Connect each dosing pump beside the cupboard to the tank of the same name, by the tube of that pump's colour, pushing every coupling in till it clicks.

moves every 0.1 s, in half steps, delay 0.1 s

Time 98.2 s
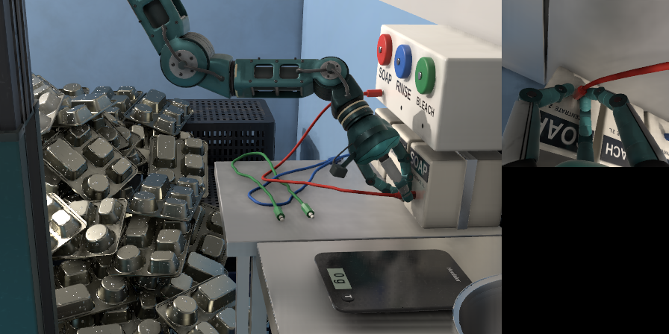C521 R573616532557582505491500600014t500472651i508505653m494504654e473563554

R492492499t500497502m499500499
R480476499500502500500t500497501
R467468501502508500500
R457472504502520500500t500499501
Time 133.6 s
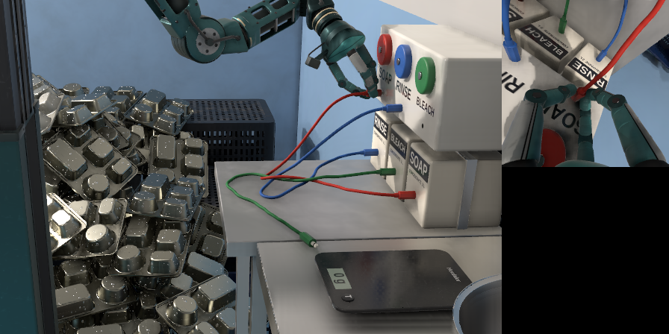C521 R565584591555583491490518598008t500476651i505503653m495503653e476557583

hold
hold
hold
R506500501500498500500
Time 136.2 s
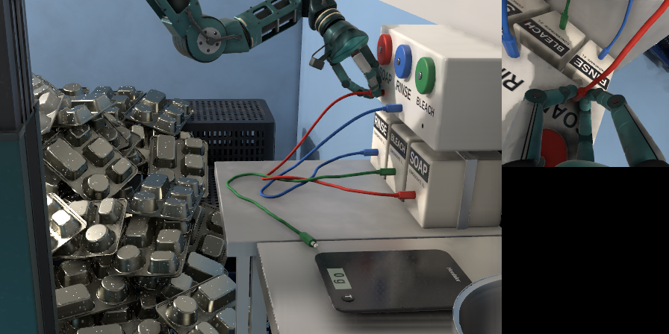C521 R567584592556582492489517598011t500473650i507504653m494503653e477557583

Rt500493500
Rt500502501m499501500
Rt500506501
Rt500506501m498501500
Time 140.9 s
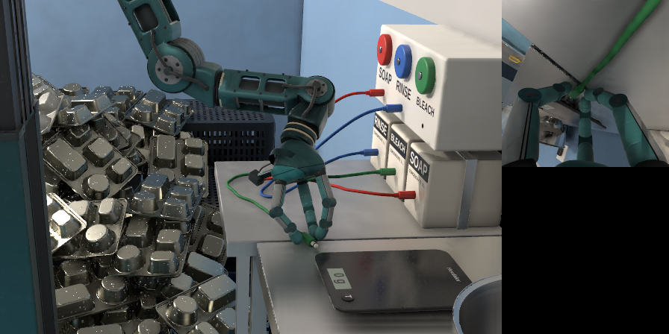C521 R530625504525585453590499544016t500467652i506503651m492505653e468565552

R498504500t500502500i499500501m503498499
R498508500t500505500i498499501m505497499
R500512500
Rt500505500i501501500
Rt500505500
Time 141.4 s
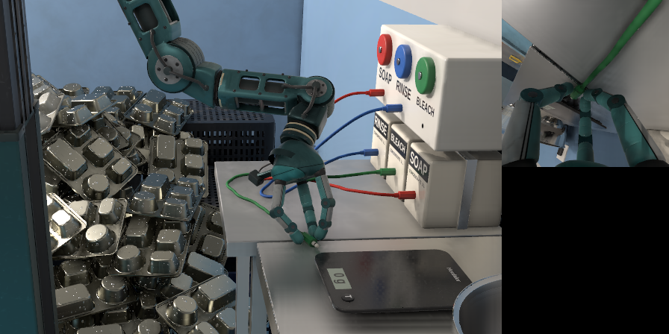C521 R530625504525584452590499544013t500470652i504503652m492505654e469565552

Rt500505500
Rt500505500i501501501
Rt500505498i494496497m510494494
Rt500516493i481489486m523487483
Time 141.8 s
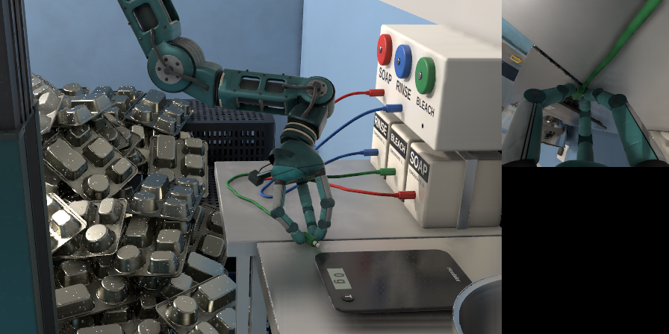C521 R530625504524584452590499544011t500473653i505503652m493504654e469565552

Rt500526486i471483474m533481470
Rt500526486i469482471m535480467
Ri470483472m534480468
hold
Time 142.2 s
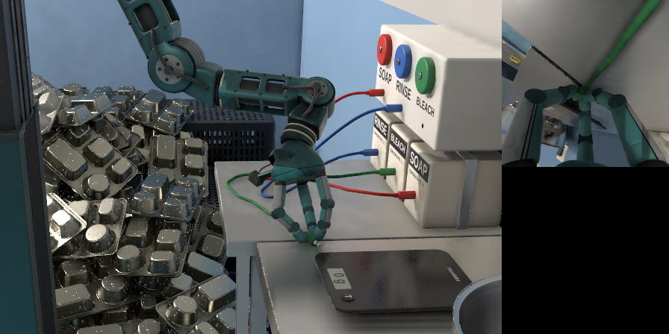C521 R530626504524585453590499544006t500477650i504502650m494503653e469565552

R500506500
R500490500
R502472500
R506452503498496500500t500522490i472484476m532482472
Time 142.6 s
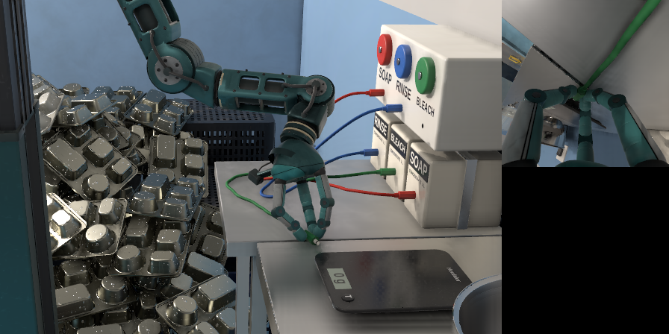C521 R531623504524585453590499544006t500477650i504502651m494503653e468565552

R509442509498488500500t500516493i478487483m526485480
R516448517498478502500
R525458524495468503500t500519491i475485479m529483476
R528464527493464503500t500518492i476486480m528484477
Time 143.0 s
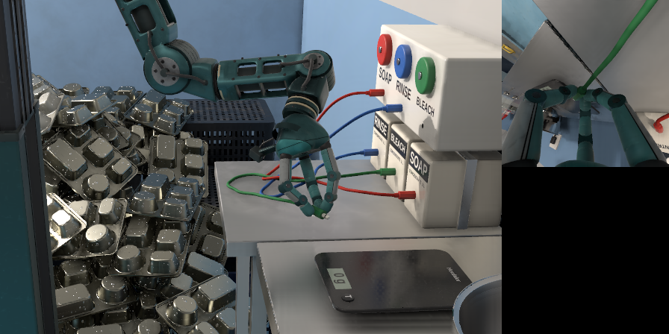C521 R534612508531584456581501558007t500477651i505503651m494503653e466566554

R530466527493464503500t500517493i477487482m526485479
R528468527495466503500
R529468525496466501500
R531468525494464501500
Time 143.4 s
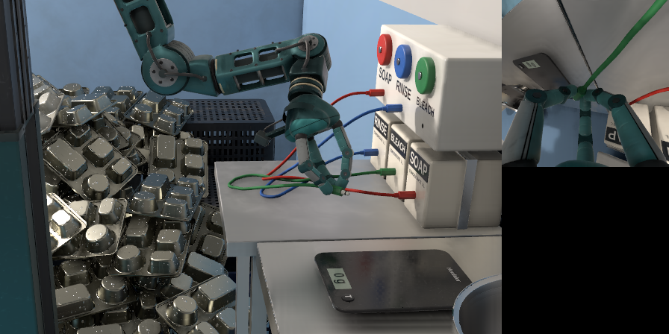C521 R541604514540584462563505578007t500477651i505503651m494503653e464567556

R529468525494464501500
R528468527496464501500
R530468527496464501500
R531468525493464503500
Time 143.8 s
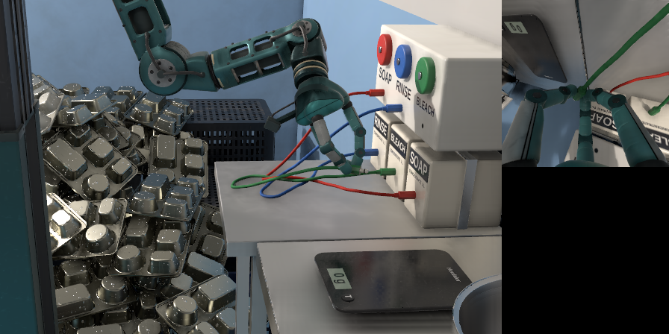C521 R548597520548583471539509591007t500477651i505503651m494503653e463567557

R531468525493464503500
R531468525496464501500
R531468525496464501500
R529466525494464501500
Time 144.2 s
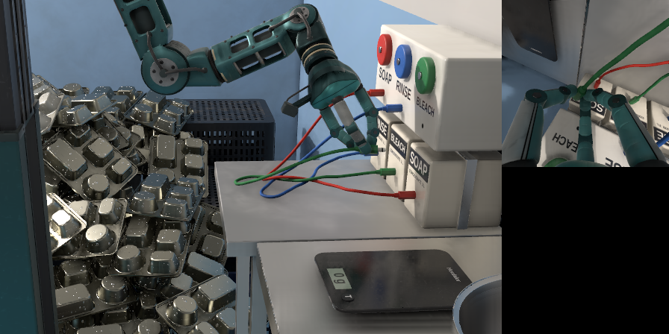C521 R554590526553583481513514598007t500477651i505503651m494503653e464567557

R531468525494466501500
R537474522496472501500
R540480518498478502500
R525490510
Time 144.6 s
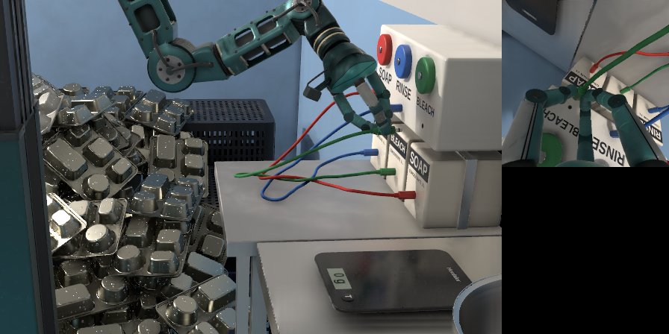C521 R562584531555583490491518598007t500477651i505503651m494503653e468565557

hold
R500500500
hold
hold
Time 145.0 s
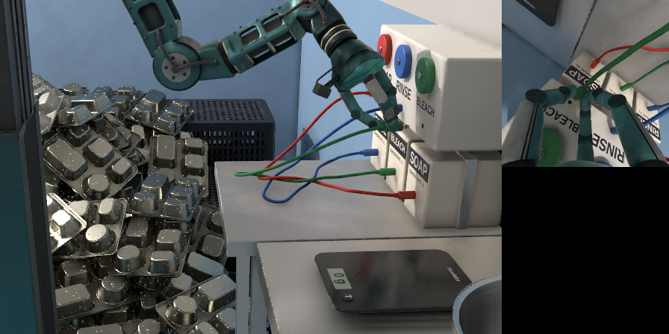C521 R563584531555583491490518598007t500477651i505503651m494503653e469565557

hold
hold
hold
R514498502500502500500
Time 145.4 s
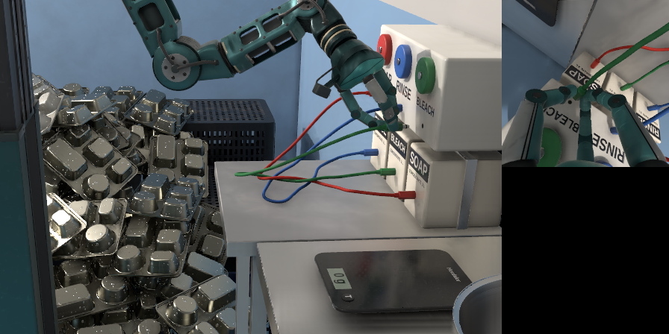C521 R563584531555583491490517598007t500477651i505503651m494503653e469565557

R528496502500506498500
R528498502
R520500501500502500500
R510500501
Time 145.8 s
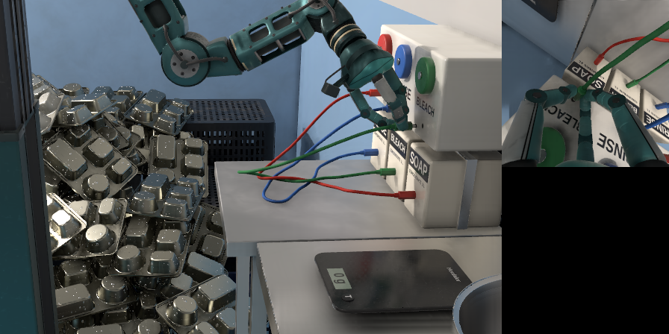C521 R568584531555583489493517598007t500477651i505503651m494503653e474563557

hold
R500498500
hold
hold
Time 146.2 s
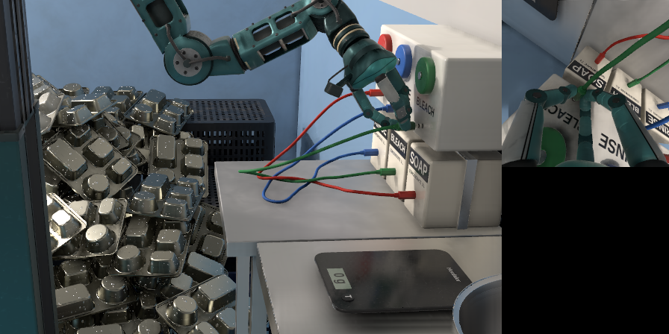C521 R569584532555583489493517598007t500477651i505503651m494503653e474562557

hold
hold
hold
R502500500
R504500501
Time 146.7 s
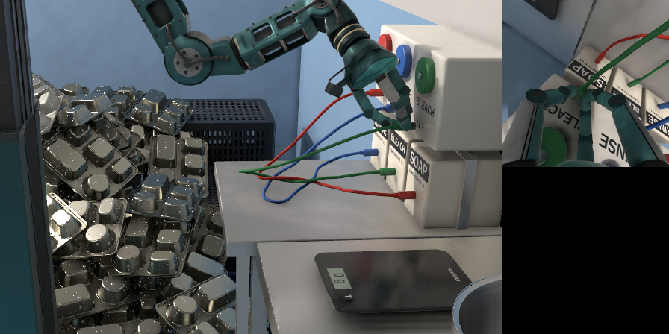C521 R569584532555583489493517598007t500477651i505503651m494503653e474562557

R508500501
R510500501
R514500502
R518498503t500518491i476486480m527484477
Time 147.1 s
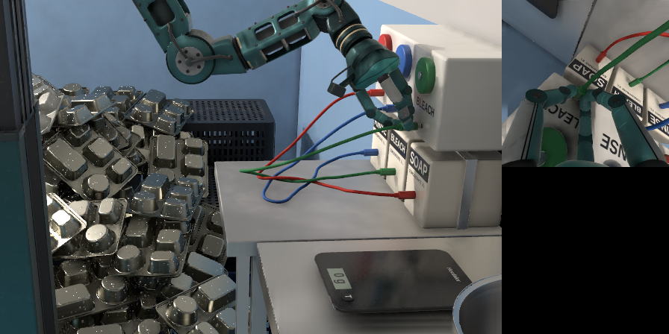C521 R570584532555583489493517598007t500477651i505503651m494503653e476561557

Rt500521490i473484477m530483474
Rt500523488i470483474m533481470
Rt500524487i469482472m534480468
Rt500525487i469482471
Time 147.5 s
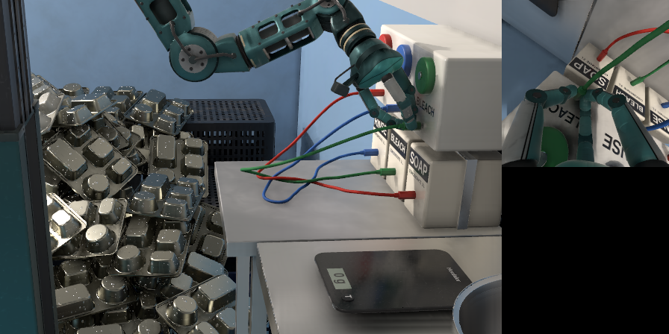C521 R572583532555583489494517598006t500477651i505503651m495503653e477561557

R510500501
R518498503t500524487
R526498504501498496500
R532498505
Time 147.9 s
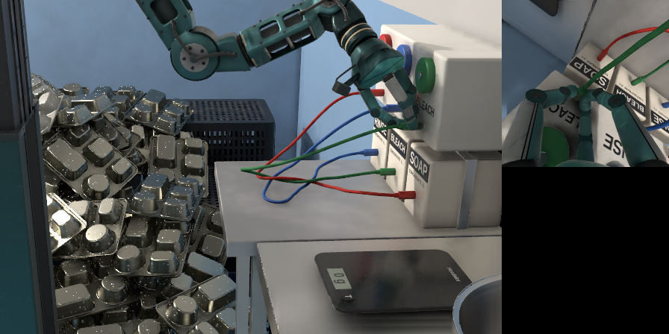C521 R573583532555583489494517598006t500477651i505503651m495503653e478560558

R534500503
R534498503
R538498504
hold
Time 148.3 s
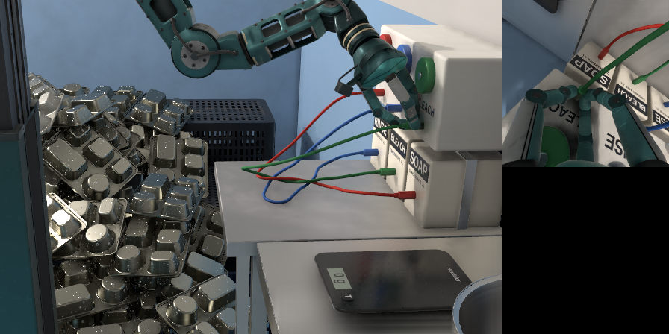C521 R573583532555583489493517598006t500477651i505503651m496503653e479559557

hold
R526500502
R514500502
R506498501
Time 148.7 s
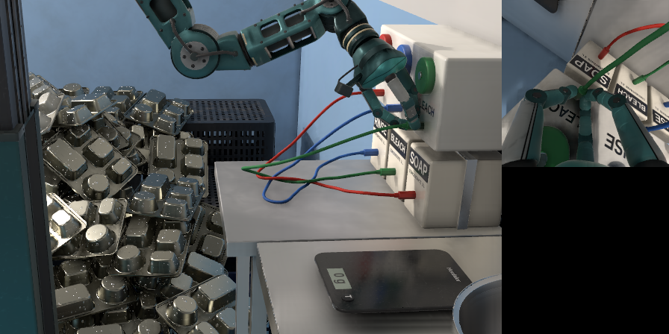C521 R573583532556582489493517598006t500478650i505503651m495503653e478560557

R500498500
R500498502
hold
hold
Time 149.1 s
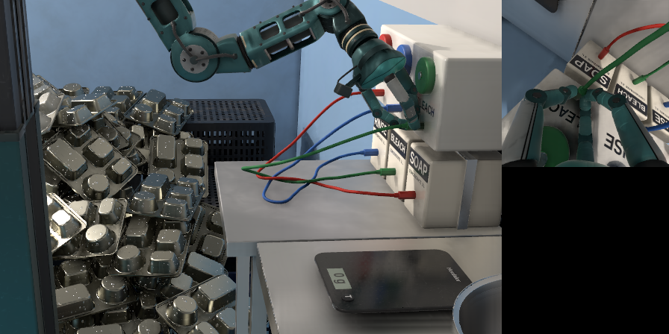C521 R573583532556582490493517598006t500478651i505503651m495503653e477561557

Rt500487500i502501502m498501500
Rt500486499i502501501
R500498500t500486499i502501501m497502499
Rt500495500m497502499
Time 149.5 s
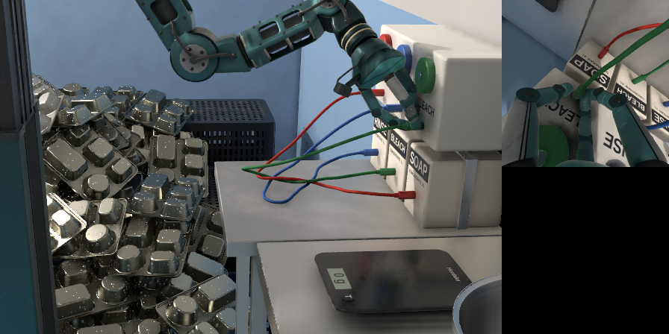C521 R573583532556582490493517598018t500465650i508505653m494504652e477561557

Rt500503501m496502499
Rt500506501
Rt500505501m495503502
Rt500503500m495503504
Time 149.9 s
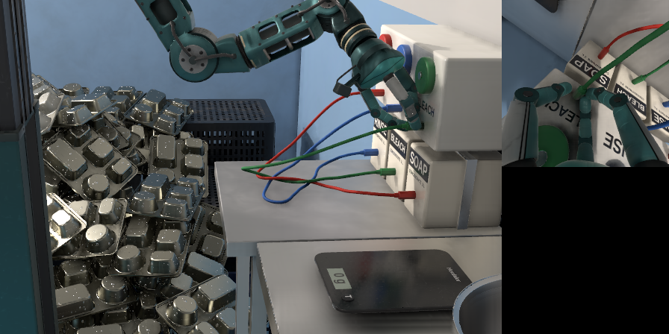C521 R573583532556582490493517598016t500469651i508505653m493504650e477561557

Rm498501503
Ri498499499m500500503
Ri497498498
Rm500500502
R500500500t500507502i511506500m488507499
R490486500t500501502i518510500m477513497
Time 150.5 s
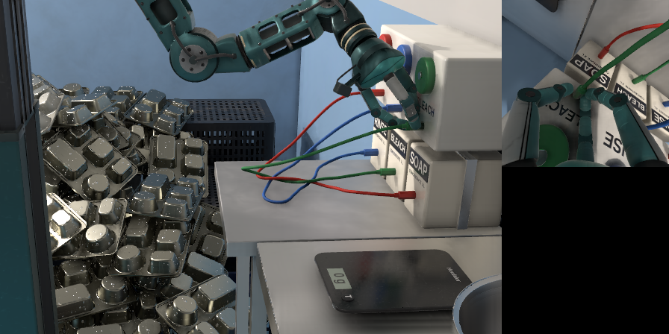C521 R573583532556582490493517598015t500471651i509505652m492504653e477561557

R477470505t500494501i521512500m469518496
R459464514t500488500i518510500m467519497
R444468522m472516497
R427472527m489506500
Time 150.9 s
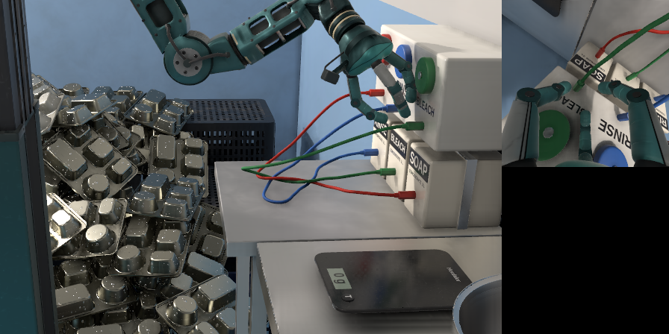C521 R564576534557582490493517598064t500463652i531518652m459524648e472563558

R419474528m505497503
R419474526m511494504
R426476523
R436482521
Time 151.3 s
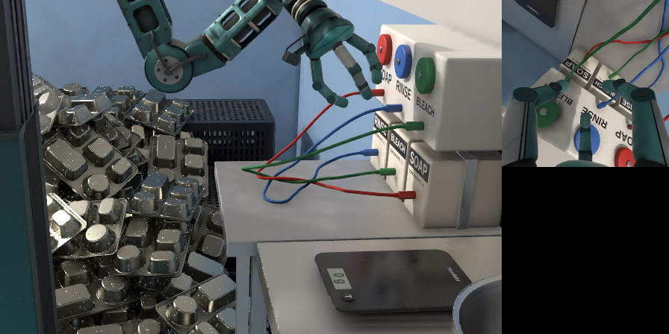C521 R547570540557582490493517598062t500462652i533519652m464521652e462568561

R451486515
R472492510
hold
hold
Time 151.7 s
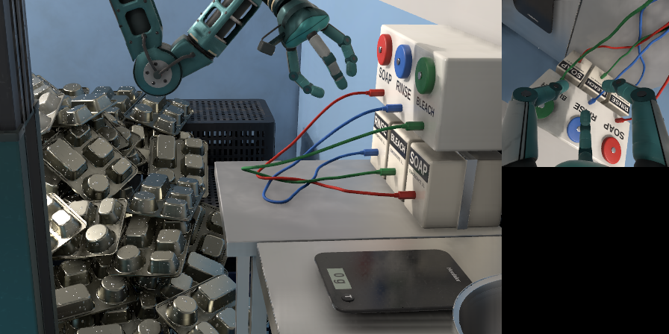C521 R540568543556582490493517598061t500462652i533519652m466520652e458569561

hold
hold
hold
hold
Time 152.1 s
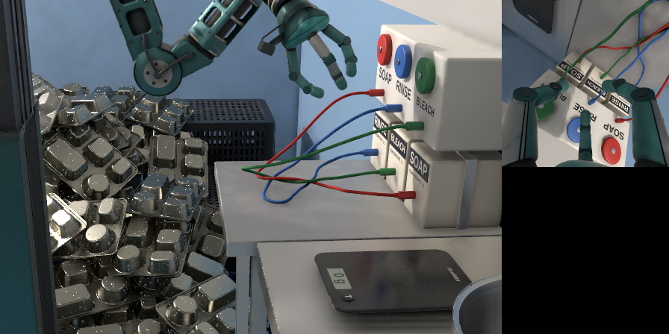C521 R540568542556582490493517598061t500462652i533519652m466520652e459569561

hold
hold
hold
hold
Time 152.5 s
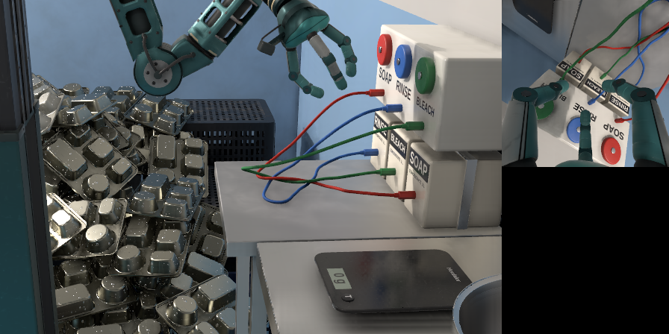C521 R540568542556582490493517598061t500462652i533519652m466520652e459569561

done
